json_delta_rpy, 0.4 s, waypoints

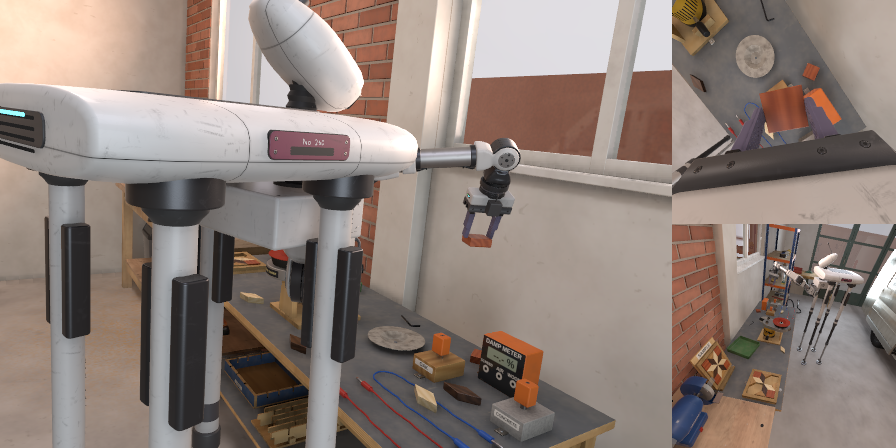R 784 -53 403, 22 28 -93, 77 -64 0, 56. Base. Camera -444 -640 646, 74 65 -19, 67 -74 9

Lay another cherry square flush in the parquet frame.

{"arm": {"position": {"x": -41.6, "y": 159.5, "z": -31.5}, "rotation": {"roll": -0.1, "pitch": 0.2, "yaw": 6.9}, "grip": 0.41}, "base": {"forward": 0.0, "left": -0.1, "turn_left": 0.0}}
